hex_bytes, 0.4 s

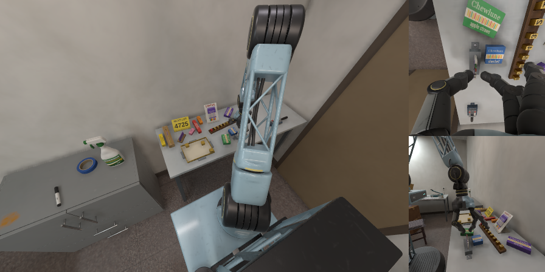R 269 779 717, 12 98 14, -42 -8 90, 14, tips 0 -19 176, 30 106 171, 0 18 178, -30 105 171. Camera 888, 0 77 64, 100 0 0

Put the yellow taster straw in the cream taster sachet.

B0F9146387F2849807E0A80080080080089C78280080080080089D78D
